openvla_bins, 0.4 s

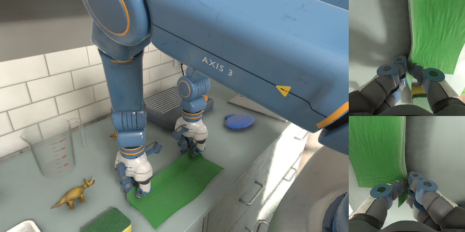R 52 107 799, 0 88 47, -74 -32 59, 0, tips 0 -12 116, 16 7 119, -16 5 118. L -100 188 648, -1 88 47, 74 32 -59, 0, tips 0 13 116, 16 -6 119, -15 -6 119. Camera 508, 1 -88 -48

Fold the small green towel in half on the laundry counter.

128 128 128 128 128 128 0 128 128 128 128 128 128 128 128 128 127 128 129 128 128 128 0 128 128 128 128 128 128 128 128 128
